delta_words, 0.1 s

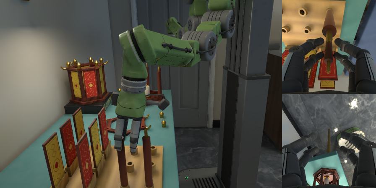R 229 263 1691, 0 100 0, 91 0 -41, 51, tips 18 -33 147, 18 33 147, -18 32 146, -18 -32 146. L -54 294 494, -18 98 3, -11 1 -99, 21, tips 18 19 147, 18 -18 147, -18 -19 147, -18 19 147. Base. Camera 455, -2 31 95, 100 6 0

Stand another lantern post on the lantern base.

R right 0t500499500i500500500m500500500r500500500 L right 0 close 10t500495500i500506500m500506500r500494500
